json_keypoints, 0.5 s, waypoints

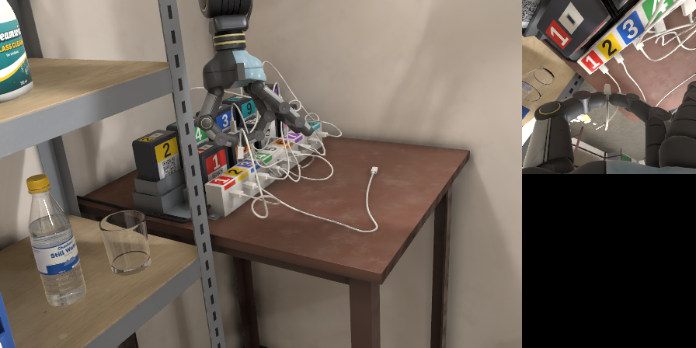R 685 -55 144, -10 17 -98, -75 -67 -4, 4, tips 0 -17 158, 30 126 156, 0 10 162, -30 125 156. Base. Camera 191 822 484, 43 -82 -37, -90 -43 -9
{"arm": {"points": [696.7, -75.4, 261.7, 693.6, -47.1, 144.5, 675.9, -63.0, 143.6], "thumb": [0.0, -17.0, 158.2], "index": [30.3, 126.2, 155.5], "middle": [0.0, 10.1, 161.6], "ring": [-30.3, 125.4, 156.1]}, "base": [0.0, 0.0, 0.000]}

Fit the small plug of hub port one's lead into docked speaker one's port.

{"arm": {"points": [721.8, -115.9, 294.4, 723.9, -72.1, 182.2, 704.3, -76.3, 182.0], "thumb": [0.0, -3.2, 149.8], "index": [30.3, 126.5, 155.3], "middle": [0.0, -13.8, 145.0], "ring": [-30.3, 125.9, 156.5]}, "base": [0.1, 0.0, 0.000]}
